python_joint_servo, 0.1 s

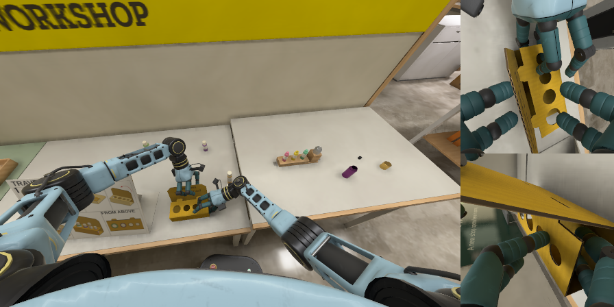R joints 24 -8 -42 42 -96 67 -109, 339 160 859, -33 85 -41, 16 -37 -91, 28, tips 18 6 123, 19 50 134, -19 50 134, -19 -24 131. L joints 50 43 -74 83 89 -85 35, 390 188 912, -41 -24 -88, -91 4 41, 41, tips 19 29 113, 19 -28 112, -19 -28 113, -19 28 112. Torso joints 850. Base. Camera 124 6 1543, 61 4 -79, 7 -100 0
right.servo_j([0.413, -0.135, -0.729, 0.732, -1.670, 1.173, -1.899])
right.gripper.move(0.028)
right.move_thumb(0.018, 0.006, 0.123)
right.move_index(0.019, 0.050, 0.134)
right.move_middle(-0.019, 0.050, 0.134)
right.move_ring(-0.019, -0.024, 0.131)
left.servo_j([0.868, 0.754, -1.300, 1.446, 1.554, -1.482, 0.612])
left.gripper.move(0.041)
left.move_thumb(0.019, 0.029, 0.113)
left.move_index(0.019, -0.028, 0.112)
left.move_middle(-0.019, -0.028, 0.113)
left.move_ring(-0.019, 0.028, 0.112)
torso.move(0.850)
base.move(0.000, 0.000, 0.000)

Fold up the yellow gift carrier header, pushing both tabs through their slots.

right.servo_j([0.421, -0.147, -0.720, 0.681, -1.662, 1.170, -1.931])
right.gripper.move(0.034)
right.move_thumb(0.019, 0.015, 0.115)
right.move_index(0.019, 0.066, 0.130)
right.move_middle(-0.019, 0.066, 0.130)
left.servo_j([0.869, 0.751, -1.299, 1.434, 1.555, -1.483, 0.600])
left.gripper.move(0.040)
left.move_thumb(0.019, 0.028, 0.112)
left.move_index(0.019, -0.027, 0.111)
left.move_ring(-0.019, 0.029, 0.112)
torso.move(0.849)
